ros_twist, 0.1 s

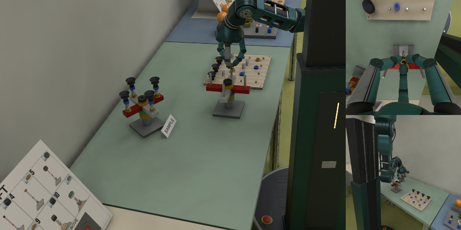R 50 324 165, 0 0 -100, -67 -74 0, 12, tips 0 -13 152, 13 7 152, -13 7 152. Base. Camera -1213 316 877, 79 15 -59, 10 -99 -12

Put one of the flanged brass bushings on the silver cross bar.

twist: {linear: {x: -0.001, y: 0.001, z: -0.053}, angular: {x: 0.00, y: 0.00, z: 0.00}}
gripper: {position: 0.000}
thumb: {thumb_x: 0.000, thumb_y: 0.000, thumb_z: 0.000}
index: {index_x: 0.000, index_y: 0.000, index_z: 0.000}
middle: {middle_x: 0.000, middle_y: 0.000, middle_z: 0.000}
cmd_vel: {linear: {x: 0.000, y: 0.000}, angular: {z: 0.00}}
